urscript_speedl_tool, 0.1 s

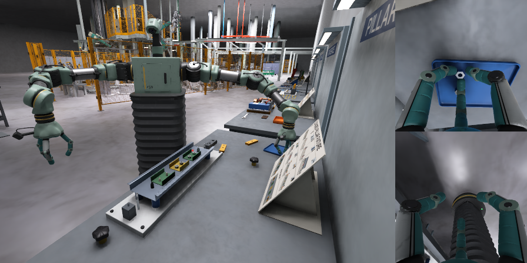R -581 356 704, 0 100 0, -30 0 95, 69, tips 0 -42 147, 37 21 147, -37 21 146. L 500 473 997, 0 100 0, -98 0 18, 20, tips 0 18 146, 16 -9 146, -15 -9 146. Base. Camera 492, 0 33 94, 100 -1 0

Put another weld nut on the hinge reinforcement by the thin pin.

speedl(in_tool([0.000, 0.000, 0.000, 0.00, 0.00, 0.00]), a=5) # right
rq_move(131) # right
set_thumb([0.000, 0.000, 0.000]) # right
set_index([0.000, 0.000, 0.000]) # right
set_middle([0.000, 0.000, 0.000]) # right
speedl(in_tool([0.000, 0.000, 0.000, 0.00, 0.00, 0.00]), a=5) # left
rq_move(234) # left
set_thumb([0.000, -0.018, -0.007]) # left
set_index([0.000, 0.000, 0.000]) # left
set_middle([0.017, 0.003, -0.006]) # left
set_base([0.000, 0.000, 0.00])
